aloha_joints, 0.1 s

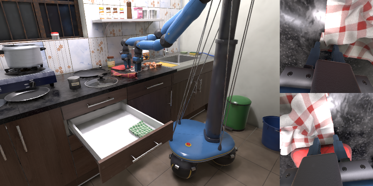R joints 0 45 40 1 -89 -151, 662 -208 831, -7 1 -100, 48 88 -2, 34. L joints -37 38 50 0 -84 10, 550 -142 819, 7 -5 -100, -46 -89 1, 32. Torso joints 683. Base. Camera 215 1294 1182, 20 -91 -37, -98 -21 -4
[-0.651, 0.671, 0.878, -0.001, -1.462, 0.174, 0.34, -0.008, 0.791, 0.696, 0.015, -1.556, -2.638, 0.36, 0.683, 0.000, 0.000, 0.000]

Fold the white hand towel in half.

[-0.650, 0.673, 0.873, -0.001, -1.460, 0.173, 0.34, -0.008, 0.794, 0.689, 0.015, -1.552, -2.638, 0.36, 0.683, 0.000, 0.000, 0.000]
